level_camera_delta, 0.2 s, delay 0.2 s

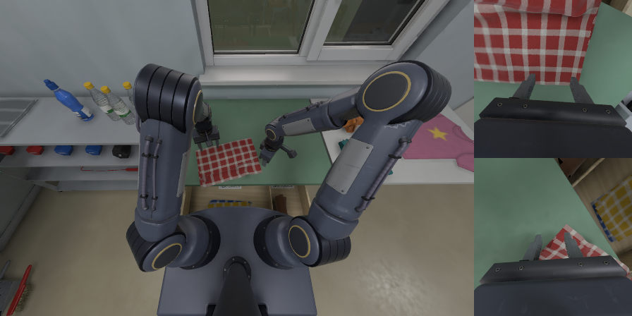R 142 650 360, 0 100 0, -58 0 -82, 44. L -135 640 427, 0 100 0, -97 0 -25, 68. Base. Head 0 60. Camera 1481, 0 87 50, 100 0 0

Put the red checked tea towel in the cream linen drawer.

R500500500 L501500512500541500496 B500500500
